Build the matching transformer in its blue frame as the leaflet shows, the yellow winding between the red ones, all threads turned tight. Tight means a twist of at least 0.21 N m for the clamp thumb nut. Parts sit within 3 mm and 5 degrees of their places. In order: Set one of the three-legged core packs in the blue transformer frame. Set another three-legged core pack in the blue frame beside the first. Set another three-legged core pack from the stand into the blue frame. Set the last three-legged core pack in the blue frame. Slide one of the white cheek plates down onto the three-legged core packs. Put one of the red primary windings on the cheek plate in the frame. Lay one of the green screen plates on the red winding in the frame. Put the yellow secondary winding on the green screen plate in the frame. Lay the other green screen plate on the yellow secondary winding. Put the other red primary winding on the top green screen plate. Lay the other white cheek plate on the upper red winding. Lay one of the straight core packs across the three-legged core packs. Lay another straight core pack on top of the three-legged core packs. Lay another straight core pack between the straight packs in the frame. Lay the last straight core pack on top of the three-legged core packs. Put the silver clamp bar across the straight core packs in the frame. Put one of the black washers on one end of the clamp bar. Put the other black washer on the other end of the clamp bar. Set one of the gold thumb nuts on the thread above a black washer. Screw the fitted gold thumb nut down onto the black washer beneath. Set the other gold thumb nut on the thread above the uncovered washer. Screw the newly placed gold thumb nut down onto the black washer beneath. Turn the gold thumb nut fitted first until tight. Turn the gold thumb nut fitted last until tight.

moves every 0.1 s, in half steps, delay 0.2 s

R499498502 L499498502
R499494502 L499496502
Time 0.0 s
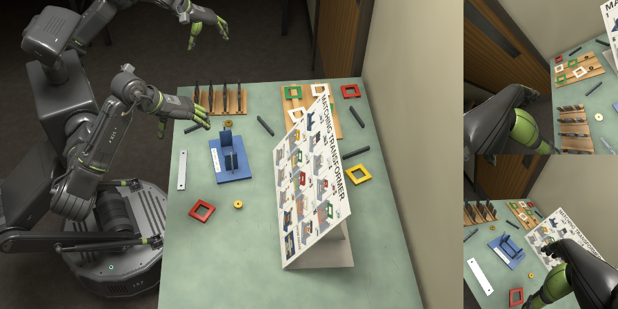C551 R450735465501600501592499539096t515488623i521606624m504606625r487607622l472604602e389733411 L466739559499600500408499461096t515512623i521394624m504394625r487393622l472396602e395717603

R499486502e501492498 L499488502e501490498
R499476502e501480498 L499476502e501476498
R500466503e501470498 L498466503e501466498
R499458504e500462500 L498458503e500460497
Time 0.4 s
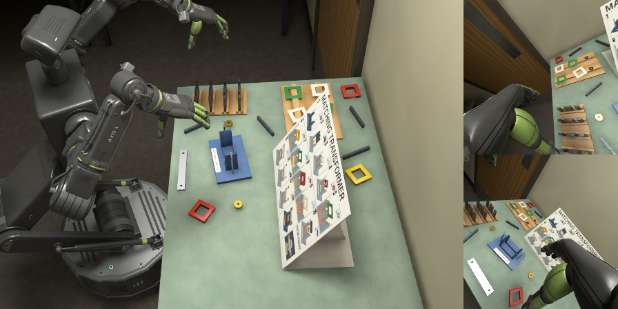C551 R450732465500600501592499539096t515488623i521606624m504606625r487607622l472604602e389731411 L466736559499600501408499461096t515512623i521394624m504394625r487393622l472396602e395714603

R498448503e499454502 L500448503e500456493
R499444502e499452502 L499446502e499454492
R499452502e500456500 L499454502e499456494
R499458502e501462498 L499458502e501458498
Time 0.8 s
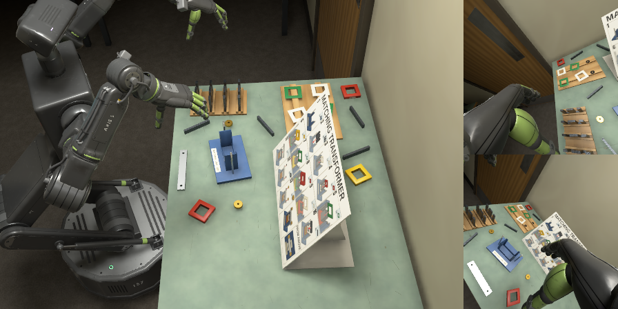C551 R450722465501600501592499539096t515488623i521606624m504606625r487607622l472604602e389721412 L466726559499600500408499461096t515512623i521394624m504394625r487393622l472396602e395705602

R499456502e501460498 L499456502e501458498
R499454502e501460498 L499456502e501458498
R498454503e501460498 L498456503e500456497
R498454503e500458500 L498454503e500456497
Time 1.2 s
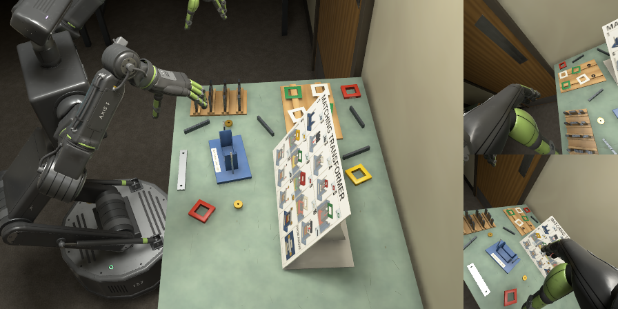C551 R450713465500600501592499539096t515488623i521606624m504606625r487607622l472604602e389711412 L466717559499600501408499461096t515512623i521394624m504394625r487393622l472396602e395696602

R499458502e501462498 L498458503e501458498
R499458502e501462498 L497458500e502460497
R499456502e501462498 L499458502e502458497
R498452503e500458500 L499454502e501456496
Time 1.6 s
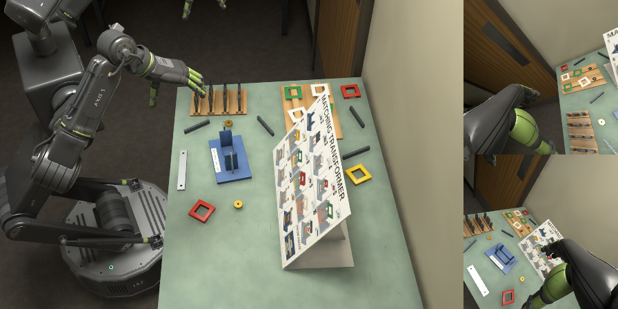C551 R451703465500600501592499539096t515488623i521606624m504606625r487607622l472604602e389702412 L466708559499600501408499461096t515512623i521394624m504394625r487393622l472396602e395687603

R496454502e501460498 L498454503e500456497
R496456502e501460498 L496456502e500458497
R497458500e501462498 L496458502e501458498
R499456502e501460498 L497456500e501458496
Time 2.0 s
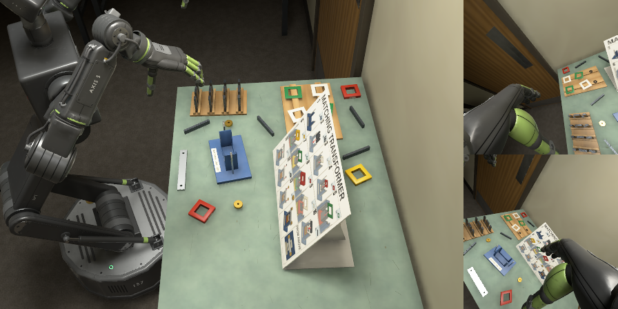C551 R450694465500600501592499539096t515488623i521606624m504606625r487607622l472604602e389693412 L466699559499600501408499461096t515512623i521394624m504394625r487393622l472396602e394678603

R498456503e501462498 L499456502e502458497
R496460502e502466497 L497462500e503460500
R496470502e505474494 L496472502e502464504
R497482500e504486495 L496482502e502478501
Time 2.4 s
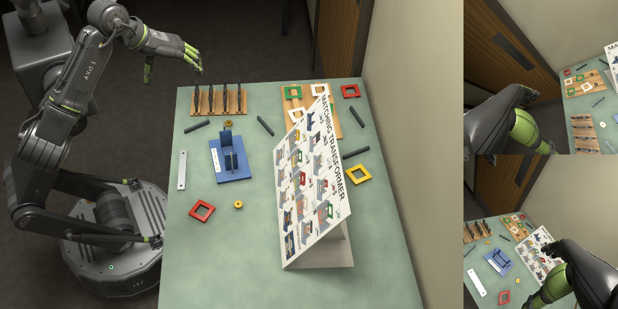C551 R450685465500600501592499539096t515488623i521606624m504606625r487607622l472604602e389684412 L466690559499600501408499461096t515512623i521394624m504394625r487393622l472396602e395669603

hold
hold
hold
hold
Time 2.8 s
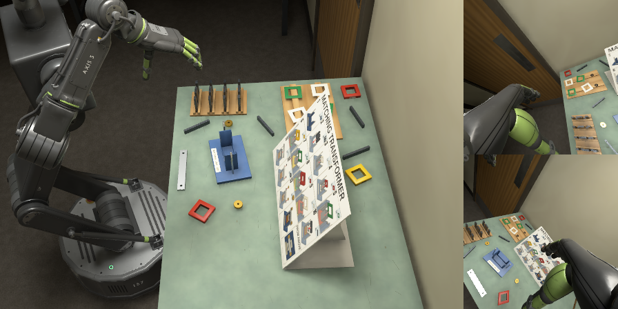C551 R451684465500600501592499539096t515488623i521606624m504606625r487607622l472604602e389683411 L466688559499600501408499461096t515512623i521394624m504394625r487393622l472396602e395666603

hold
R498496503
Lr500504501
Li501500500m501500500r500524499l501512505
Li502500500m502500500r501558481l504543504
